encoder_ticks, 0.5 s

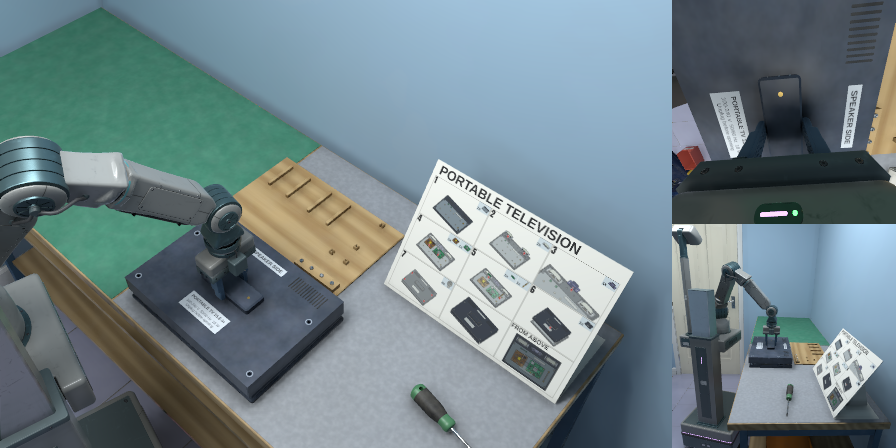R joints 135 34 34 111 153 -44 80, -83 -450 86, 0 0 -100, 26 -97 0, 50. Torso joints 542. Base. Camera -960 -157 1286, 56 -35 -75, -53 -85 -1
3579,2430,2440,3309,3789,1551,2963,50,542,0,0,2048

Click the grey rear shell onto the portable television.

3561,2459,2416,3316,3766,1586,2980,39,542,0,0,2048
